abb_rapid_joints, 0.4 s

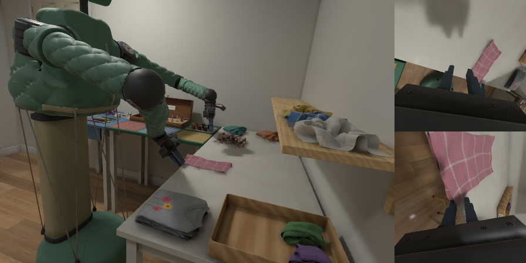R joints 78 12 -126 119 -161 96 42, 571 61 791, 75 -8 -65, 65 -7 76, 20. L joints 43 71 -59 122 -104 61 64, 644 337 917, 23 -35 -91, 27 -87 41, 30. Torso joints 749. Base. Camera 931 -849 1213, -29 92 -25, 94 32 8
T_ROB_R: MoveAbsJ [78.4,12.1,-126.4,119.3,-160.9,95.7,42.1], vmax, fine, tool0;
T_ROB_R: g_MoveTo 19.8;
T_ROB_L: MoveAbsJ [43.0,71.4,-58.6,121.5,-104.4,60.7,63.8], vmax, fine, tool0;
T_ROB_L: g_MoveTo 30.0;
Set_torso [748.5];
Set_base [0.0,0.0,0.0];

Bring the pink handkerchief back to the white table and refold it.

T_ROB_R: MoveAbsJ [78.5,12.7,-126.7,119.7,-161.2,95.6,42.1], vmax, fine, tool0;
